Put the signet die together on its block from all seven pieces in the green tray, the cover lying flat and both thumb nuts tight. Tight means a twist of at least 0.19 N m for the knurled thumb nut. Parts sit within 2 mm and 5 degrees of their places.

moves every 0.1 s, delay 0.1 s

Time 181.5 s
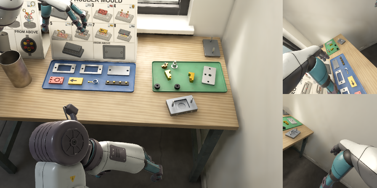C553 R491659312500600500600500505119t521486652i530630654m506630655e463660209 L425652450501600500400501495119t521514652i530370654m506370654e328685452

hold
Li499500500m500502500
Li497500500m500524498
Li494500500m500554482
Li493500499m502567454
Lm503549448
Lm502522462
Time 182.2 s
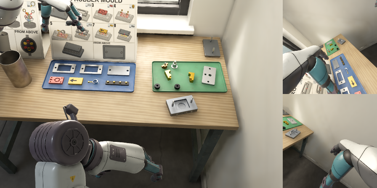C553 R491659312500600500600500505119t521486652i530630654m506630655e463660209 L425652450501600500400501495087t521514652i523373654m507440614e328685452

hold
Lm500502492
Lm500500494
R500498500 L500498500
R500492500e499494501 L499493500e503496500
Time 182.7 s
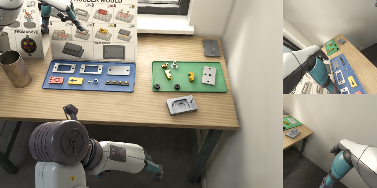C553 R491659312500600500600500505119t521486652i530630654m506630655e463659209 L425652450501600500400501495083t521514652i522374654m508445593e328685453

R499485500e498487501 L499486500e505491499
R499479500e497481501 L499479500e505485499
R499475500500500499500e497478501 L499475500e505480500
R500470500e497476503 L500471500e505476501
R500471500e497476503 L500471500500500499500e504475501
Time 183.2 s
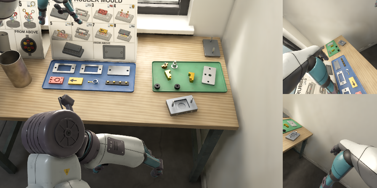C553 R491645312501600500600499505119t521486652i530630654m506630655e462650210 L424639450501600500400501495083t521514652i522375654m508445593e331676453

R500475500e497478502 L500475500e502478500
R500478500e497480501 L500478500e502480500
R500478500e497480501 L500478500e502479500
R500477500e497480501 L500477500e502478500
R500477499e496480501 L500478500e502479500
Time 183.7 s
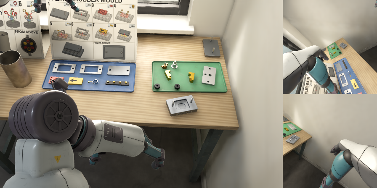C553 R491634312501600500600499505119t521486652i530630654m506630655e460638211 L424628450502600500400502495083t521514652i522375654m508445593e332665453

R500479500e496481501 L500479500e501480500
R500479500e496481502 L500479500e501479500
R500478500e496481502 L500478500e501479500
R500480500e495483502 L500479500e501480499
R500480500e494483502 L500480500e501481498
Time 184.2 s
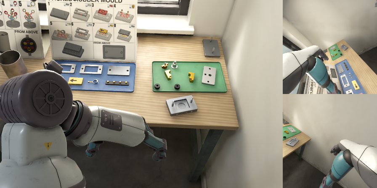C553 R491623312501600500600499505119t521486652i530630654m506630655e458629212 L424617450502600500400502495083t521514652i522375654m508445593e333654453

R500484500e493484501 L500483500e500482497
R501490500e494488500 L501489500500500501500e500487497
R501498500500500501500e496497500 Le501494498
R501502500 L501501500
hold
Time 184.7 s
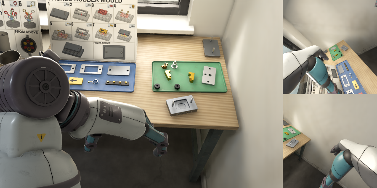C553 R491620312499600500600501505119t521486652i530630654m506630655e455625212 L425613450501600500400501495083t521514652i522375654m508445593e333649452

hold
hold
hold
B504498500
B513494500
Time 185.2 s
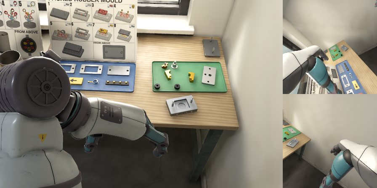C553 R491619312500600500600500505119t521486652i530630654m506630655e456625212 L425612450501600500400501495083t521514652i522375654m508445593e334649451

B525488500
B536483500
B546478500
B554475499
B559472499
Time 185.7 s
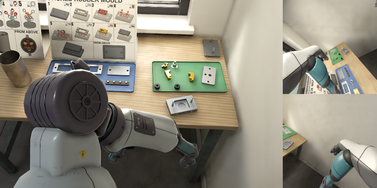C553 R511619303500600500600500505119t521486652i530630654m506630655e476625204 L445612442501600500400501495083t521514652i522375654m508445593e353649443

R501500500 B560472500
B559472500
B556474500
B551476500
B543480500
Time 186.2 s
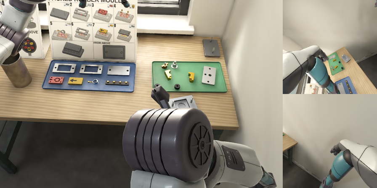C553 R542619291500600500600500505119t521486652i530630654m506630655e506625191 L476612429501600500400501496083t521514652i522375654m508445593e384649431

B533484500
B521490500
B510495500
hold
hold
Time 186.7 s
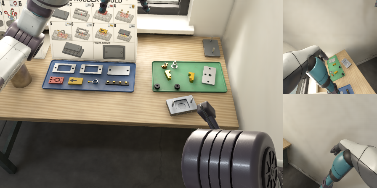C553 R552619286500600500600500505119t521486652i530630654m506630655e516625187 L486612425501600500400501496083t521514652i522375654m508445593e394648426

hold
hold
hold
hold
hold
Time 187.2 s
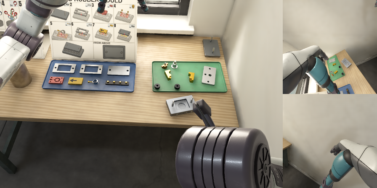C553 R552619286500600500600500505119t521486652i530630654m506630655e516625187 L486612424501600500400501496083t521514652i522375654m508445593e394649426

hold
hold
hold
R504502508500489500500e499489491 L506510504500501500500t500497501i499503501e493501500
R506504517500478500500e498479482 L513521509500502500500t500494501i499507500e488502499
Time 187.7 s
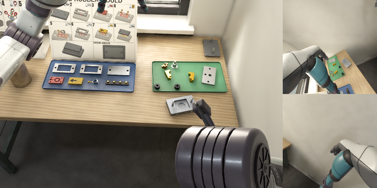C553 R553620289500600499599500515119t521486652i530630654m506630655e516623186 L487615426501600500400501496081t522513652i522377655m508445593e393649426

R508509522500471500500e498483481 L519533515500503500500t500491501i500510500e489507497
R508517524501469500500e498502489 L522539519500504500500t500490501i500510500
R509528525501467500500e498520496 L525545521500505500500t500489500i500509500
R510535525502467500500e497528500 L527545521500505499500t500489500i500510500
R510543524502467501500 L527545521500505499500t500489500i500511496
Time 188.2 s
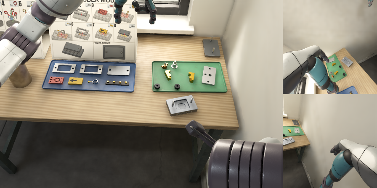C553 R557632301500600499576501565119t521486652i530630654m506630655e515624182 L499635435500600499400500504056t522496653i521393655m508445593e390653425

R509550524501467501500 L526545520500504499500t500490499i501510490
R508557524501469500500 L526545520501504499500t500490495i502509486
R508560523502471500500 L526545521501504499500t501489487i503508484e509510496
R508563521501473500500 L526545522501505500500t502489483i502509490e512510496
R508562519501475500500 L526545521500505499500t502492485i502510495
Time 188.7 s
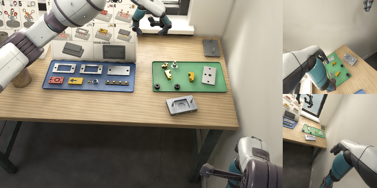C553 R561661313500600499532501595119t521486652i530630654m506630655e513641188 L513658446500600499401500513030t524478639i525410636m508445593e393657423

R506556516501479500500 L526545520500505499500t501493491i501510499
R504547512501483500500 L525545520500504499500t500492497i501505500
R502533509501488500500 L525544521501504499500t500491499i501505500
R502522506501493500500 L526544521501504499500t500493500i500504500
R501510503e500501503 L526544521501505499500t500497500
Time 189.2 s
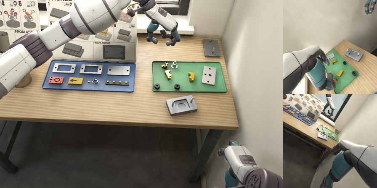C553 R563680318500600500509500600119t521486652i530630654m506630655e511652195 L526681457500600499402500520014t524467634i526420635m508445593e402658423

R500504500500499500500 L526544520501505499500t500499500
R500500499 L526544520501504499500t500498500
L525543520501504499500t500497500
L522541517501504499500t500499499i500502499
L518535514501503499500i500500499
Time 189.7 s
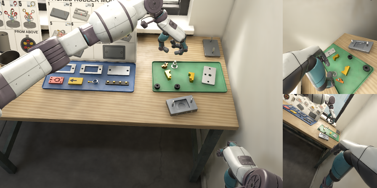C553 R563680318500600500509500600119t521486652i530630654m506630655e511651195 L537701466500600498404501528011t524465634i526421635m508445593e420661418

L511526508t500500499i500501499
L506517504t500498500i500499500
L502509502501501500500
hold
hold
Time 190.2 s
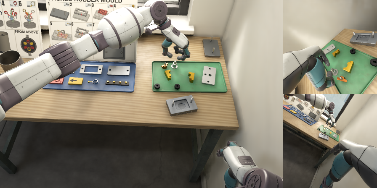C553 R563680318500600500509500600119t521486652i530630654m506630655e511651195 L541709468500600499405501530010t524463633i526420635m508445593e426662416

hold
hold
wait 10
L503507499
L506513498i500501500
L505517498t500496500i500504501
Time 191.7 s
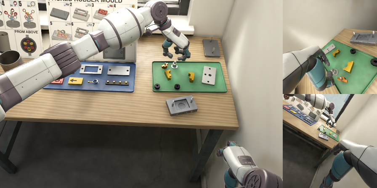C553 R562680318500600500509500600119t521486652i530630654m506630655e511651195 L542712468500600499405501530010t524463633i526420635m508445593e428663415

L502514499
L500508500t500496500i500505500
Lt500497500i501505500
Li501505500
Lt500497500i501505500
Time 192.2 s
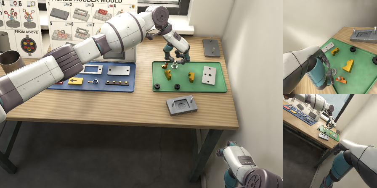C553 R563680318500600500509500600119t521486652i530630654m506630655e511651195 L543715468500600499405501530001t524458633i527427636m508445593e429664414

L500501500t500497500i500505500
Lt500501500i500501500
Lt500498498i500503498m500500499
Lt501494497i501505496m501501496
Lt501492496i501507495
Li501506497m500500496
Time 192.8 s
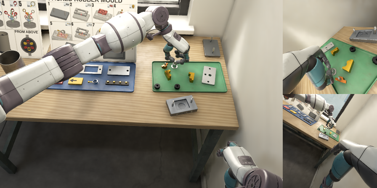C553 R563680318500600500509500600119t521486652i530630654m506630655e511651195 L543716468500600499405501530000t524457632i527430634m509446589e429664414

L500498500t501492497i501507497m500500496
L500487500m500500496
L501474499i501508497m500500496
L501461491500502500500m500500496
L501457480500504500500
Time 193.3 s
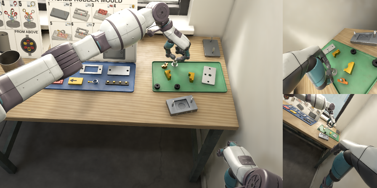C553 R563680318500600500509500600119t521486652i530630654m506630655e511651195 L543707467500600499405501531000t524456633i527431635m509446584e427662416

L502470464500506500500t501491496m500500496
L503487451499508500500
L504498444499509501500
L504500443499509500500m500499498
L504500442499510500500
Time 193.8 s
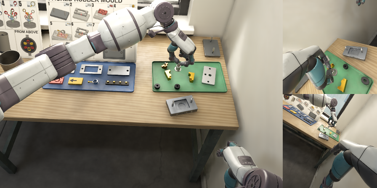C553 R563680318500600500509500600119t521486652i530630654m506630655e511651195 L544698443500600500410500543000t524456633i527431636m509445580e421666416

L503501442499510500500
L504500442499510500500
L504501444498509500500
L503504450498508500500
L503509459499507500500
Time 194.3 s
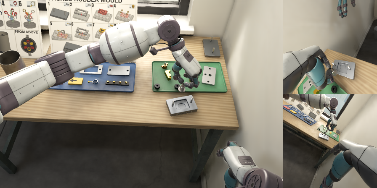C553 R563680318500600500509500600119t521486652i530630654m506630655e511651195 L546699412501600500419501558000t524456633i527431636m509445579e420672412

L502518474499505501500
L501524487
L500524496
L500519499
L500510500
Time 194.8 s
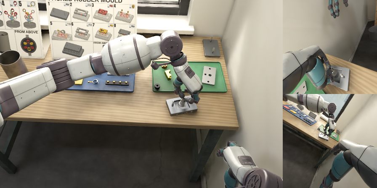C553 R563680318500600500509500600119t521486652i530630654m506630655e511651195 L546709407500600499420500561000t524456633i527431636m509445579e420677409

hold
hold
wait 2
L499500501500500496500
L498500502499500493500
R500500500 L498501502
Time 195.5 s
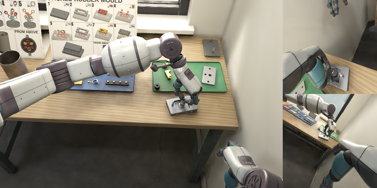C553 R563680318500600500509500600119t521486652i530630654m506630655e511651195 L546710407504600499420504560000t524456633i527431636m509445579e417678409

L499502501
L500504500500500499500
L500505499
L500504500
L500503500
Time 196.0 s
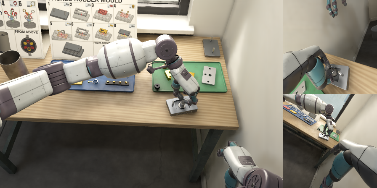C553 R563680318500600500509500600119t521486652i530630654m506630655e511651195 L546712407507600498421507560000t524456633i527431636m509445579e416680408

L500503500
L500502500
L500501500
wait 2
Lt501496498i501504498
L500500500t501500500i500501500
Lt500501500i500499500
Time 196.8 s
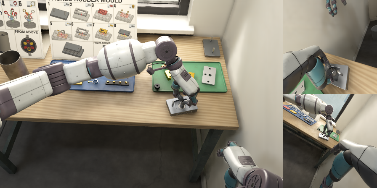C553 R563680318500600500509500600119t521486652i530630654m506630655e511651195 L546713408507600498421506560000t524456633i527431636m509445579e416680408

Lt500501500
L500500500t500502500i500498500
L500498500i500498500
L500490500t500505500i499494500m500500501
L500481500t500505500i499492500m500501507
L500474500
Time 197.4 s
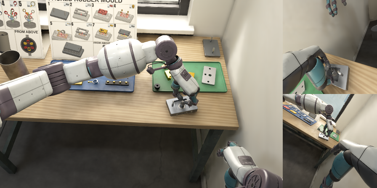C553 R563680318500600500509500600119t521486652i530630654m506630655e511651195 L546710408507600498421507560004t524460633i527426636m509445579e416679409

L500473500t500501500m500500507
L501476500m500500507
L501483500m500500507
L500492500
hold
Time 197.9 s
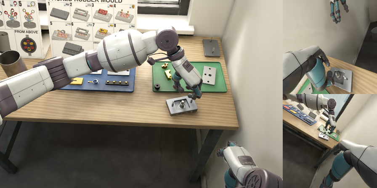C553 R563680318500600500509500600119t521486652i530630654m506630655e511651195 L546699407507600498421506560008t524462633i526421636m509446591e417675411

hold
hold
Lt500501501i499499502
Lt500508509i497489512
Lt501522519i496470519
Lt499539518i497457514
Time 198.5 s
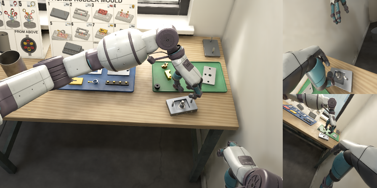C553 R563680318500600500509500600119t521486652i530630654m506630655e511651195 L546699408507600498421506560023t524470643i523408649m509446592e417675411

Lt500539510i499464504
Lt499529501i500482499
Lt498515498i500492498
hold
Lt498503499
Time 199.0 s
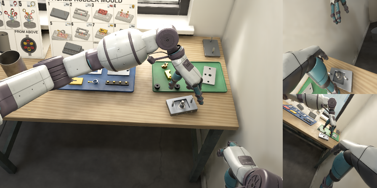C553 R563680318500600500509500600119t521486652i530630654m506630655e511651195 L546699408507600498421506560083t522512652i522371653m509446592e417675411

Li500499500
Lt500501500
hold
Lt500493502i500502501
L503500506500491501500t500489501i500504501
L506501514499480501500t500489501i500507502
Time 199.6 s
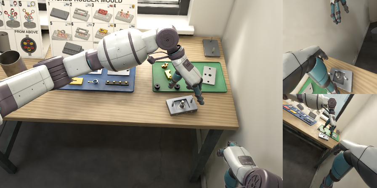C553 R563680318500600500509500600119t521486652i530630654m506630655e511651195 L546699408507600498420506560082t521511653i522371653m509446592e417675411

L508503522499470501500t500491500i500508501
L509504526499463501500t500491500i500507500
L511503528499460501500t500490500i500507499e496508496
L511503528499459501500t500489500e502510493
L512503527500459501500t500489500i500505499e508510491
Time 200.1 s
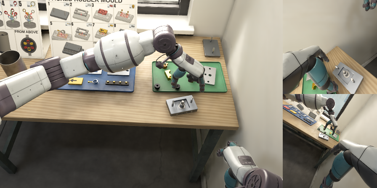C553 R563680318500600500509500600119t521486652i530630654m506630655e511652195 L551700420504600497400504505057t521494653i522387656m509446592e415678410

L512502528501459501500t500489500i500506499e515509489
L511503528501458502500t500497500i500509500
L511503528501458502500t500497500i500510500
L511503528502459502500t500498500i500505500
L511504528502459502500i500504500
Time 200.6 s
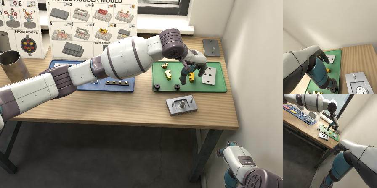C553 R563680318500600500509500600119t521486652i530630654m506630655e511651195 L557702436502600497427499431041t521484653i522400655m509446592e427682403

L511505527502460502500t500499500i500502500
L510507524502463502500t500501500i499500500
L508508518503473501500t500499500i500501500
L505510511503483501500t500494499i500506499m500500499
L501508505502492501500t500500499i500501500m500500501
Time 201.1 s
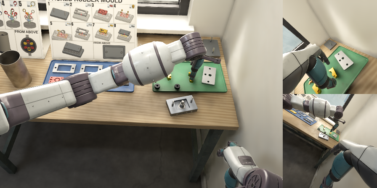C553 R563680318500600500509500600119t521486652i530630654m506630655e511651195 L561706446501600498472498404039t521483653i521401655m509446592e444681395

L500503502t500501500
Li500498500
Lt500501501
hold
hold
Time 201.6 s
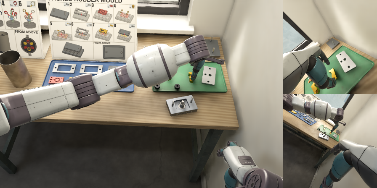C553 R563680318500600500509500600119t521486652i530630654m506630655e511651195 L561707447500600499476499403038t521482653i522403654m509446593e445681395

hold
L500507500500499499500
L500514500
L500518500
L500515501500500499500t500498500i500501501
L500513500t500495500i500504501
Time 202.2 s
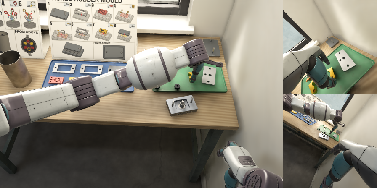C553 R563680318500600500509500600119t521486652i530630654m506630655e511651195 L562712447501600499477499403038t521482654i522403654m509446593e444684393

L500511500t500495500i500505500
L500506500t500495500i500506500
Lt500496500i501506500
Lt500496500i501505500
Lt500496500i501506500
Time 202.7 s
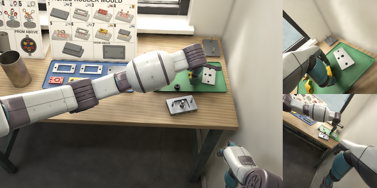C553 R563680318500600500509500600119t521486652i530630654m506630655e511651195 L562716447502600499477499403028t521476654i522410655m509446593e444685393

Lt500499499i500502499
Lt501489498i501512498m500500498
Lt502478495i503522495m500501496
Lt502471493i504528492
Lm500500496
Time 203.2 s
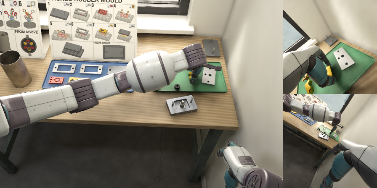C553 R563680318500600500509500600119t521486652i530630654m506630655e511651195 L561716447502600499477500403024t522474653i522413655m509446591e444685393

Lt502471493i504528492m500500496
L500498500m500500496
L500487500m500500496
L500474499500502500500
L497462495500510500500m500500496e492490514
